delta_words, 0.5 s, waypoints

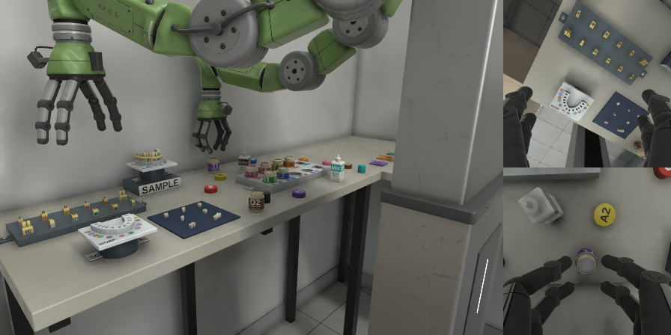R -121 220 1080, 1 100 -1, -71 0 -71, 34, tips 18 -25 146, 18 25 147, -18 25 146, -18 -25 147. L -303 97 623, 1 100 0, 23 0 97, 126, tips 18 74 147, 18 -74 147, -18 -74 147, -18 74 147. Base. Camera 304, 0 26 97, 100 -1 0

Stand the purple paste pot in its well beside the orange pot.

R down 13 away 1 tipleft 1 open 1t500500500i500500500m500500500r500500500 L right 1 up 1 B500500500
